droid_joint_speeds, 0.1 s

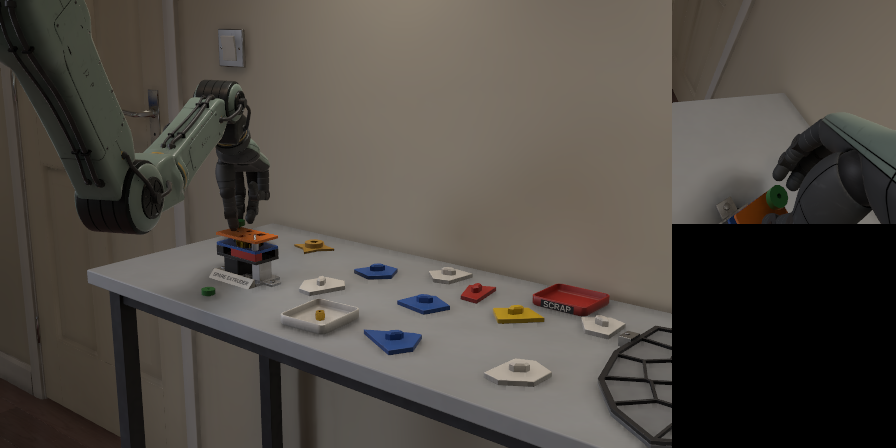R joints -26 25 88 2 -75 -3, 657 315 106, 0 0 -100, 87 49 0, 36, tips 19 28 148, 30 84 150, 8 84 149, -13 48 79. Torso joints 680. Camera -401 -961 499, 70 68 -24, 69 -72 -1

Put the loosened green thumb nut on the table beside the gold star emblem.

[-0.19, 0.01, -0.03, -0.62, -0.10, 1.00, 0.69, 0.000, 0.000, 0.000, 0.000, 0.000, 0.000, 0.000, 0.000, 0.000, 0.000, 0.000, 0.000, 0.000]
